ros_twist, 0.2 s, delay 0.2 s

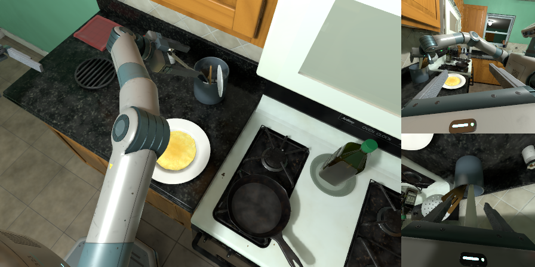R 851 -14 224, 64 -48 -60, 66 75 10, 100. L 452 301 337, 7 -100 -7, -96 -8 25, 128. Camera 296 -373 930, 41 23 -88, 51 -86 2

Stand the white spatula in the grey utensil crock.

right_twist: {linear: {x: -0.049, y: 0.033, z: 0.009}, angular: {x: 0.00, y: 0.00, z: 0.00}}
right_gripper: {position: 0.100}
left_twist: {linear: {x: 0.000, y: 0.000, z: 0.000}, angular: {x: 0.00, y: 0.00, z: 0.00}}
left_gripper: {position: 0.128}
